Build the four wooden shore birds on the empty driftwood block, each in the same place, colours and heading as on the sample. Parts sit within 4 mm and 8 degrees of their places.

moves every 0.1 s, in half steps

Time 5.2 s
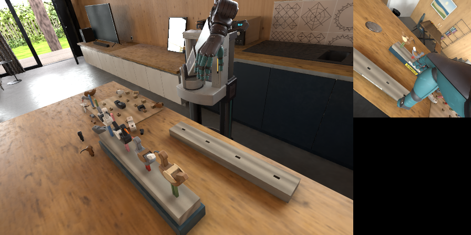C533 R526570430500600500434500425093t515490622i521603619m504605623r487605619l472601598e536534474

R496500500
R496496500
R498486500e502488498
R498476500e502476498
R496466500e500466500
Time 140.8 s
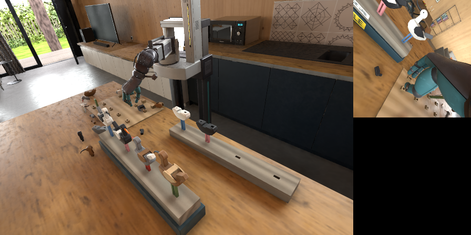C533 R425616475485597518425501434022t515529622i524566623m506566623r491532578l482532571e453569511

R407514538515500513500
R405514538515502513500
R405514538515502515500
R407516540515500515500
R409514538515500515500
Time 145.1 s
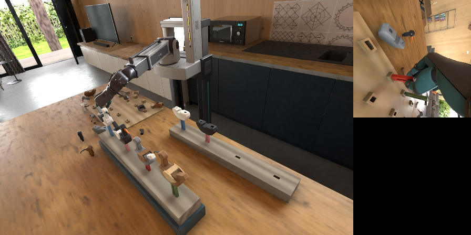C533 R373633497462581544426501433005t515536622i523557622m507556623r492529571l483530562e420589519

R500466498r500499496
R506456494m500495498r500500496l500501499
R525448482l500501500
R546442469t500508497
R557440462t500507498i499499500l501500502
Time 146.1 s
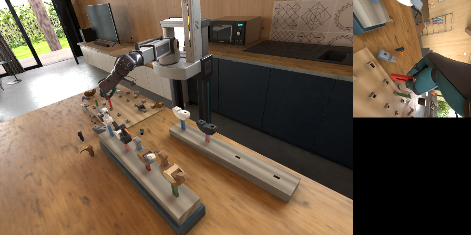C533 R391609485461581543426500432006t515536622i523557622m506555623r492529567l483531560e435569509

hold
hold
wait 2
B500503500
B498508500
B497514500
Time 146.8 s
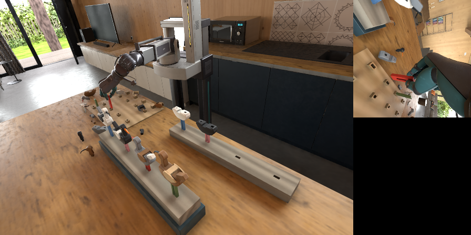C533 R392609484461581543426501432006t515536622i523557622m506555623r492529567l483531560e436569508

R502498500 B496521500
B495527500
B494531500
B493536500
B492541500
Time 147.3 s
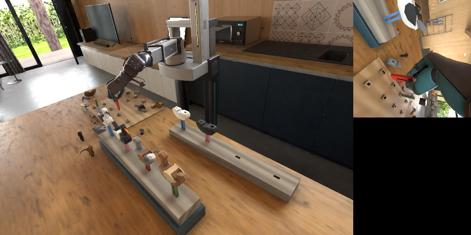C533 R406609476461581543426500432006t515536622i523557622m506555623r492529567l483531560e450569500

Rt499506498r499500499 B491545500
B491549499
B490552499
B489553500
B489555500
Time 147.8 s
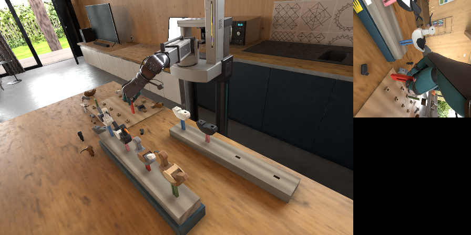C533 R430609462461581543426500432006t515536622i523557622m506555623r492529568l483531560e474569486

B489556500
B489556500
B489556500
B490554500
B490552500
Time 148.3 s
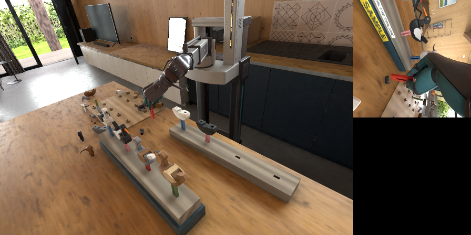C533 R457609446461581543426500432006t515536622i523557622m506555623r492529568l483531560e501569470

B490551499
B491547499
B492543500
B493539500
B493535500
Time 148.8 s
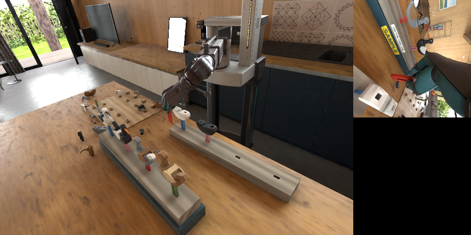C533 R479609434461581543426500433006t515536622i523557622m506555623r492529568l483531560e522568457

B494529500
B495524500
B497518500
B498511500
B499505500
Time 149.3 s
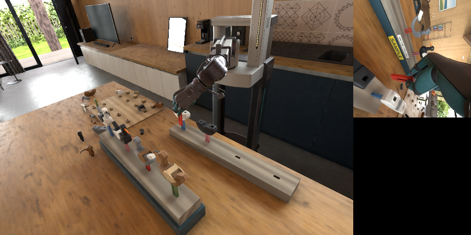C533 R489609427461581543426500433006t515536622i523557622m506555623r492529568l483531560e533568451

hold
hold
hold
R519488485
R542474471500498498500
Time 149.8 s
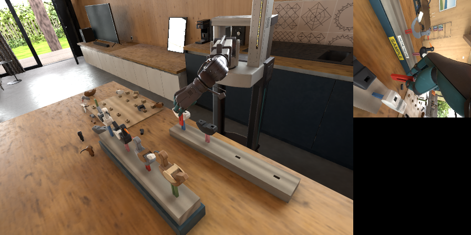C533 R491608426461581543426500432006t515536622i523557622m506555623r492529568l483531560e535568450

R561466458502496498500
R572464449502494498500
R580466443502494498500
R586476442502494498500
R588490438502494498500
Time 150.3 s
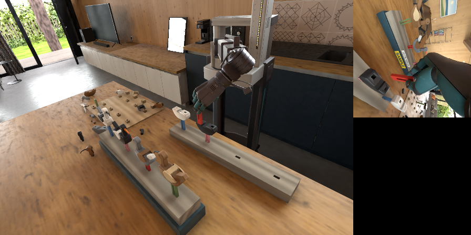C533 R512600412460581543430502429006t515536622i523557622m506555623r492529568l483531560e552560437

R586506438500494496500
R578532443500494496500
R572556449
R567570454502496498500
R561572458502494498500
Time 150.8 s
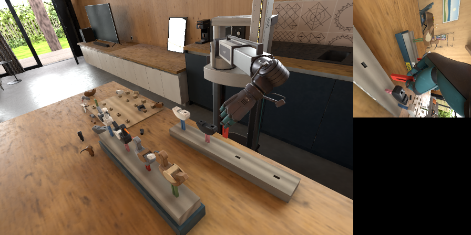C533 R534610397459581542433505426006t515536622i523557622m506555623r492529568l483531560e570568424

R551566463
R538556470500498496500
R523548483
R506538494
R498522500
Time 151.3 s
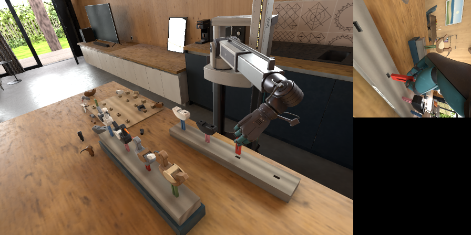C533 R544625390459581542435506425006t515536622i523557622m506555623r492529568l483531560e577580417

hold
hold
hold
R496504500498500500500
R496510500
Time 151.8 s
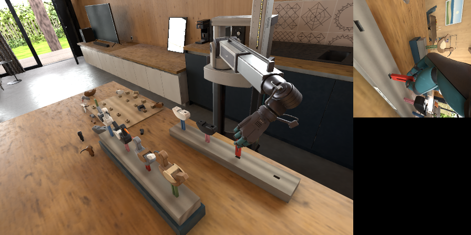C533 R544627390459582541435506424006t515536622i523557622m506555623r492529568l483531560e577581418

R496508502
hold
hold
R498500500
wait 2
R498500500
R498502500500500502500
R498506500
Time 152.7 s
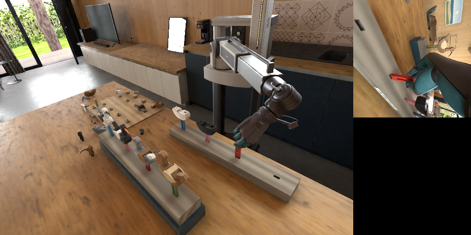C533 R543628390459581541435505424006t515536622i523557622m506555623r492529568l483531560e577583418

R498508500
R498508500
R498508500
hold
hold
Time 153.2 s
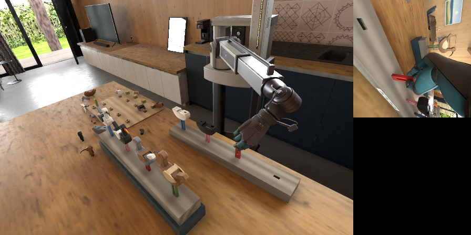C533 R544630390459581541435505424006t515536622i523557622m506555623r492529568l483531560e578585418

hold
R496502500
R496506500
R498508500
R498508500
R498508500
